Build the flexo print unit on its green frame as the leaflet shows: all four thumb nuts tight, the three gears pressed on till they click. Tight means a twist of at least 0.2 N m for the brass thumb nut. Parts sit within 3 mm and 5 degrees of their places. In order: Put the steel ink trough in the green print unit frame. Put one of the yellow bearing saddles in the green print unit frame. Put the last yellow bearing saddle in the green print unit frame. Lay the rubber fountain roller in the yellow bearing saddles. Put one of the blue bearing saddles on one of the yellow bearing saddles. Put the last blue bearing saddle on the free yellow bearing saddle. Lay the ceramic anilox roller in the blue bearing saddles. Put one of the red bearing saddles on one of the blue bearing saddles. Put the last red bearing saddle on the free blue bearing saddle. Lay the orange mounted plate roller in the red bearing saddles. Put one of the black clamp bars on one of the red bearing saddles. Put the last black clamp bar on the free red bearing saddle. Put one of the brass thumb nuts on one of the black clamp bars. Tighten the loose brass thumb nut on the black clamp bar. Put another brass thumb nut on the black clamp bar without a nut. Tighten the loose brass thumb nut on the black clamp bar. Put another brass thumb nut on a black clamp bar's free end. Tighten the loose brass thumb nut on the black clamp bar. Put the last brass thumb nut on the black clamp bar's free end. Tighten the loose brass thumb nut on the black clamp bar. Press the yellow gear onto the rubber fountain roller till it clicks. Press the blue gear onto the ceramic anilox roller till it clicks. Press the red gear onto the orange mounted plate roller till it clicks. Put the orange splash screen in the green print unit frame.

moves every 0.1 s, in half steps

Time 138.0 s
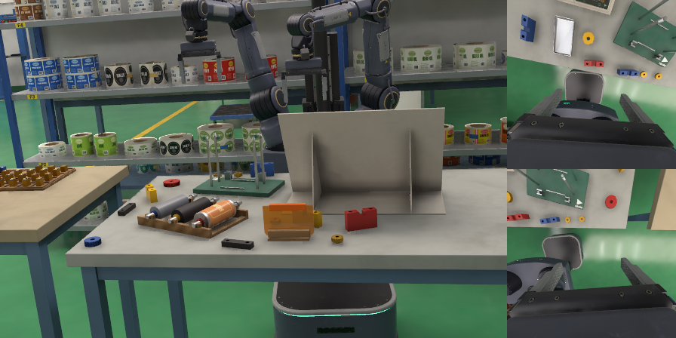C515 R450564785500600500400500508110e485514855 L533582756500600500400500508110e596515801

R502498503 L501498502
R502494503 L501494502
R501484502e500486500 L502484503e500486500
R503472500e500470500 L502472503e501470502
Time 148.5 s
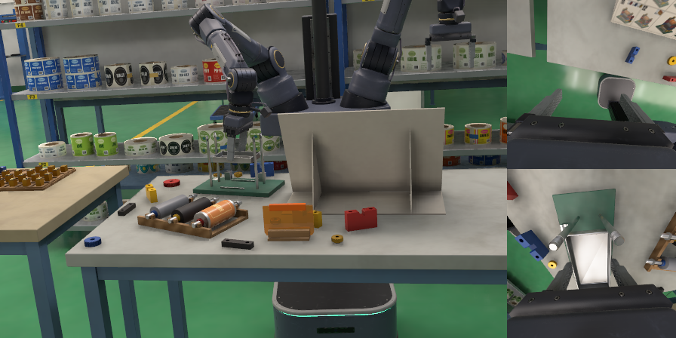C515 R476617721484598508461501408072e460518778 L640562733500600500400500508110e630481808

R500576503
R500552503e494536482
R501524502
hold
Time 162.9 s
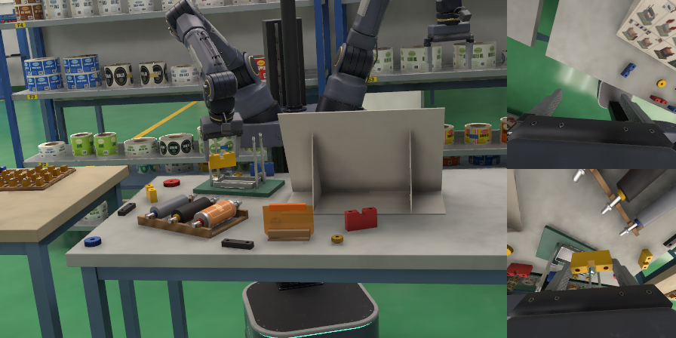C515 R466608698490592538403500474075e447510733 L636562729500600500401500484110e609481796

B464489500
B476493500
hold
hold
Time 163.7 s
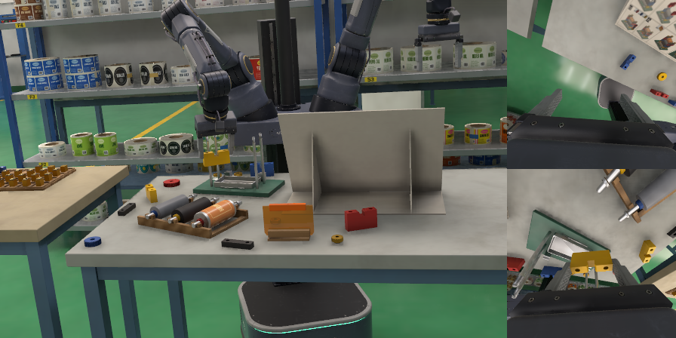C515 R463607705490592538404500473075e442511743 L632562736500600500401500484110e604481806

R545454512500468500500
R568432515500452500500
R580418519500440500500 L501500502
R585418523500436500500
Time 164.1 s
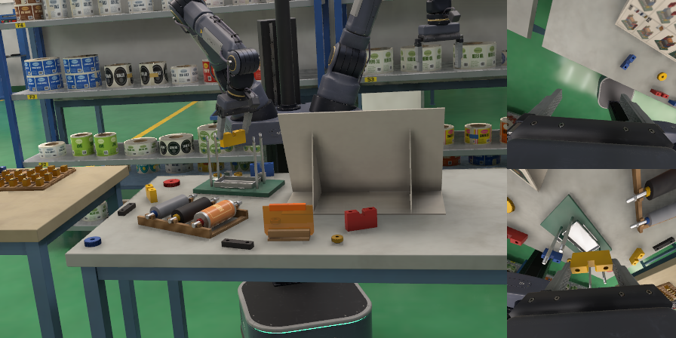C515 R478592708476592531421500438075e449503746 L633562736500600500401500484110e604481806

R585430523500436500500
R577460518500442500500
R570488516502448499500
R555506512502460499500e526512481
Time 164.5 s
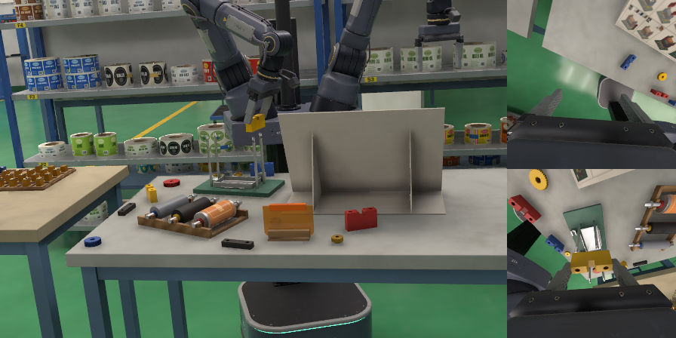C515 R494586711466592519453501412075e458499746 L633563736500600500401500484110e604481806

R536512509500472500500
R516508506500486500500
R505502504
hold
hold
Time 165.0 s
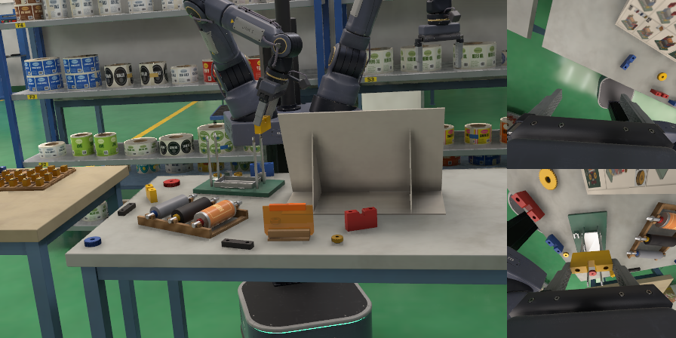C515 R498587712464592516461501408075e460501744 L633563736500600500401500484110e604481806

R498498501
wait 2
R485500506
R474504511
R474508511
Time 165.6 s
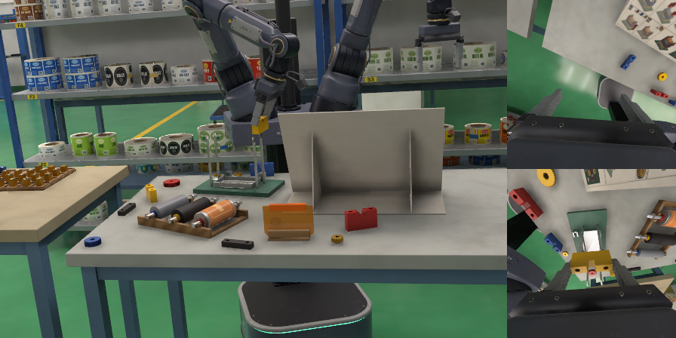C515 R495588713464592516461501408075e459500745 L633563736500600500401500484110e604481806

R481510508
R491508504
R497502502
hold
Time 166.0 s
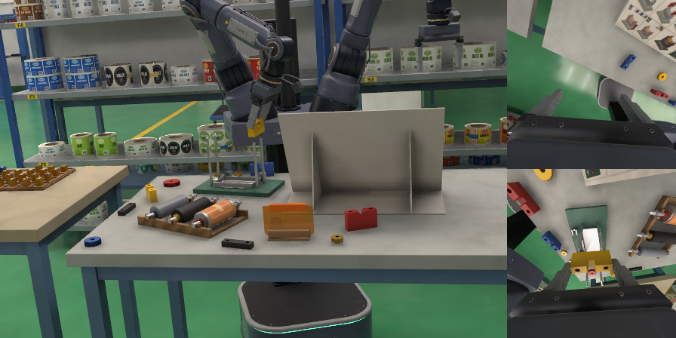C515 R493590714464592516461501408075e457500746 L633563736500600500401500484110e604481806

hold
R500500503
R500506503
R500510503
R498510501499500498500
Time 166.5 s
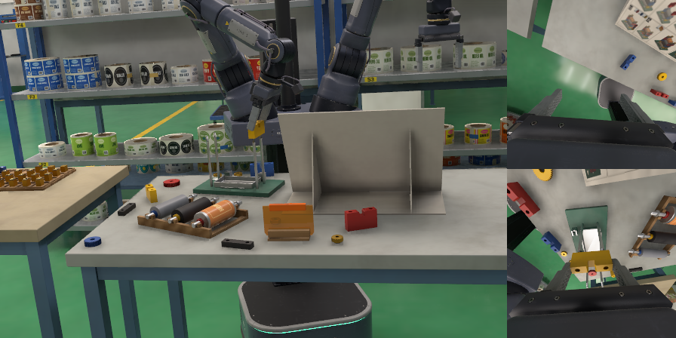C515 R493591714464592516461501408075e458501745 L633563736500600500401500484110e604481806

R500508503
R500504503
hold
hold
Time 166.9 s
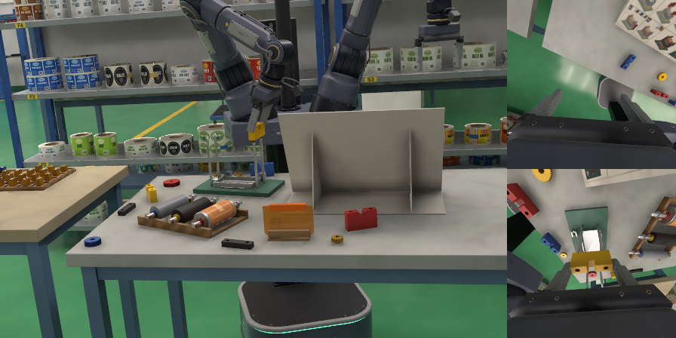C515 R493592714465592516461501408075e457501745 L633563736500600500401500484110e604481806

R500524503
R500552503
R498572501
R498582501
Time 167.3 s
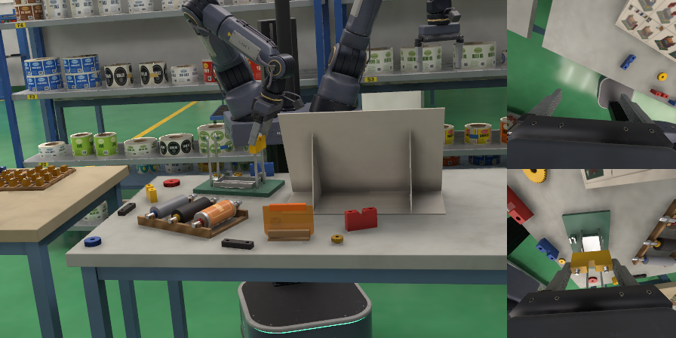C515 R493604714465592516461501408075e459505741 L633563736500600500401500484110e604481806

R498588501e510548459
R500590503e510554459
R500582503e513550463
R500572503e515544470
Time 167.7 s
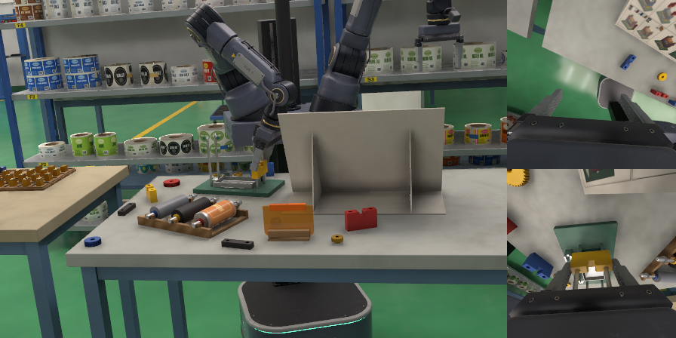C515 R493623714465592516461501408075e461516733 L633562736500600500401500484110e604481806

R501554502e511534477
R498538501e507526485
R498518501e503514493
Re500506497
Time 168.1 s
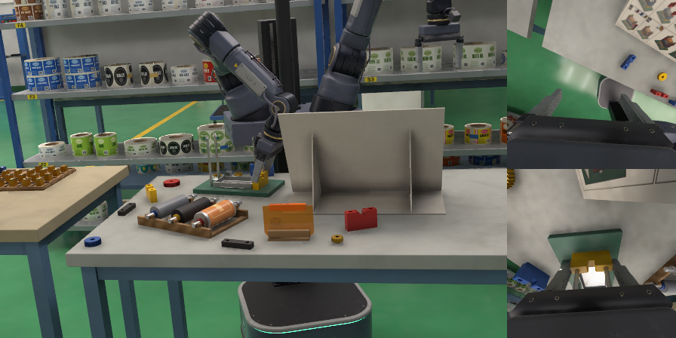C515 R493630714464592515461500408075e463521729 L633563736500600500401500484110e604481806

hold
hold
R498498501500500500500
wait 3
R500500503500500500514
R500500503500500500513
hold
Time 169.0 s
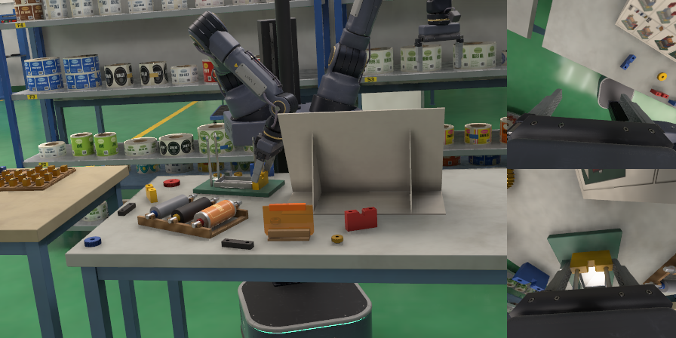C515 R493630714464592515461500408075e463521729 L633562736500600500401500484110e604481806

hold
hold
hold
hold
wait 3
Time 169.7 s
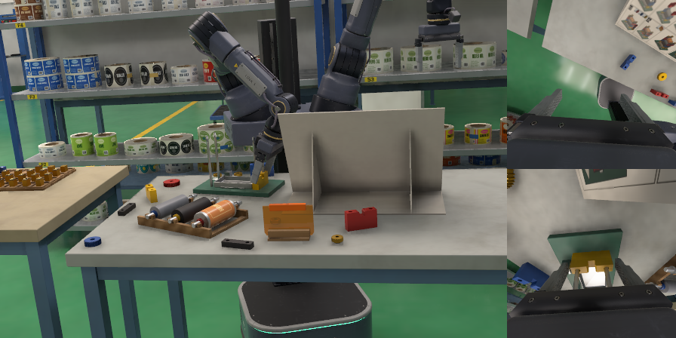C515 R493630714464592515461500408088e463521729 L633563736500600500401500484110e604481806

R506468498
R514434495
R512402496
R504378499
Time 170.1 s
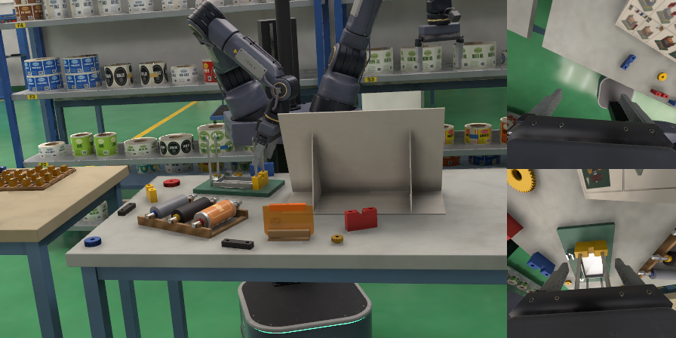C515 R495614713464592515461500408088e463514734 L633563736500600500401500484110e604481806

R498368501e476436552
R490370503500506500508e474444553
R468386503500522500500
R446412507500540500500
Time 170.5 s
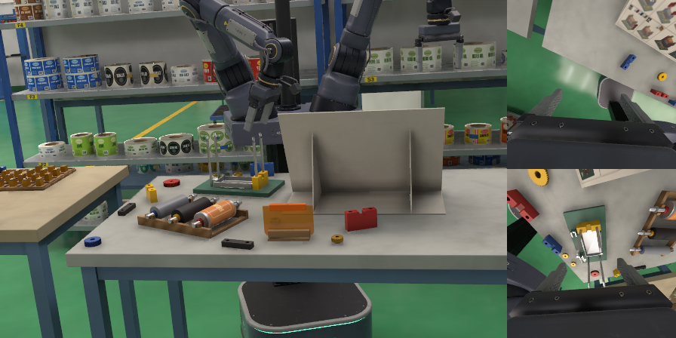C515 R491588713467593518451500413096e457500746 L633563736500600500401500484110e604481806

R426458506500556500500
R417504505503562500500
R415532505503564500500
R416538506500566500500
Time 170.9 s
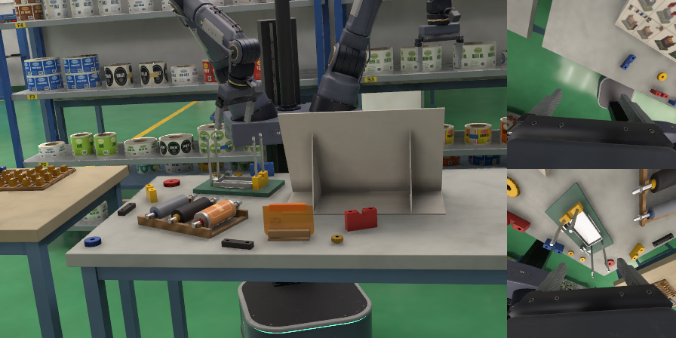C515 R474590714479592532417501444096e448498752 L633563736500600500401500484110e604481806

R420540506498564501500
R419540504500562500500
R419542504500564500500e457520506
R421540503500564500500
